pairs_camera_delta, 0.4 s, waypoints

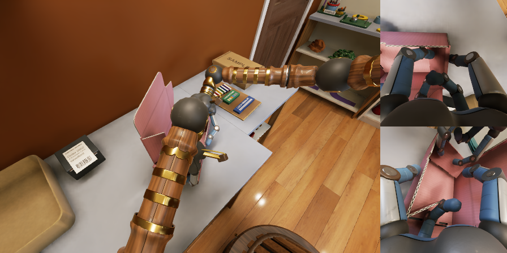R -4 33 707, -39 91 -16, -90 -33 29, 188, tips 0 -82 178, 72 0 179, -5 126 169, 26 0 113. L -32 152 594, -11 62 78, 56 69 -46, 48, tips 0 26 179, 43 0 179, 1 -42 178, 26 0 113. Base. Camera 623, -1 -64 -77

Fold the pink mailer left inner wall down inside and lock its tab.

R: position x=+0 y=+0 z=-1 rotation rx=+0.2 ry=-0.3 rz=-0.2 grip=-15 thumb thumb_x=+0 thumb_y=+24 thumb_z=-2 index index_x=+0 index_y=+0 index_z=+0 middle middle_x=+1 middle_y=-17 middle_z=+9 ring ring_x=+0 ring_y=+0 ring_z=+0 | L: position x=-4 y=+9 z=+15 rotation rx=-7.1 ry=-1.4 rz=+0.2 grip=-16 thumb thumb_x=+0 thumb_y=-7 thumb_z=-3 index index_x=-5 index_y=+2 index_z=+0 middle middle_x=-1 middle_y=-1 middle_z=+1 ring ring_x=+0 ring_y=+0 ring_z=+0 | base forward=+0 left=+0 turn_left=+0.0
